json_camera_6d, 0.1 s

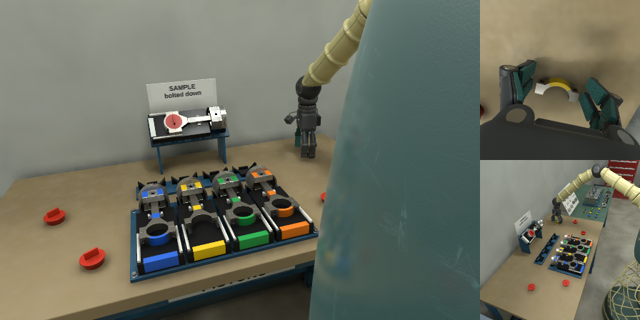R 242 -41 1161, 3 91 42, -5 -42 91, 89. Base. Camera 473, -4 -91 -41
{"arm": {"position": [0.242, -0.041, 1.161], "rotation": [-0.998, 0.052, -0.035, -0.053, -0.417, 0.907], "gripper": 0.089}, "base": [0.000, 0.000, 0.000]}

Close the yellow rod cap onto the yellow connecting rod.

{"arm": {"position": [0.242, -0.041, 1.161], "rotation": [-0.998, 0.048, -0.027, -0.045, -0.416, 0.908], "gripper": 0.067}, "base": [0.000, 0.000, 0.000]}
